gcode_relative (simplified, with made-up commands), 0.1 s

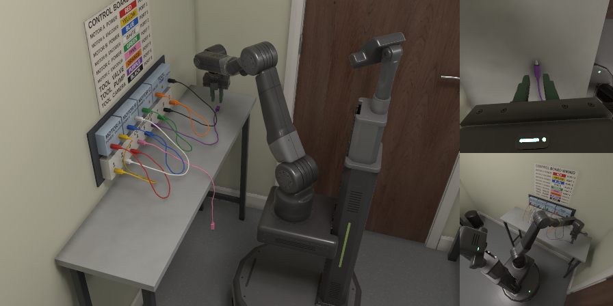R 494 -401 59, 0 -8 -100, -100 -6 0, 25. Base. Camera -84 1382 1177, 22 -77 -60, -96 -29 1

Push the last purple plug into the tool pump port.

G91 G1 X-0.3 Y-0.3 Z-6.0 A-0.3 B0.0 C0.0 S25.0
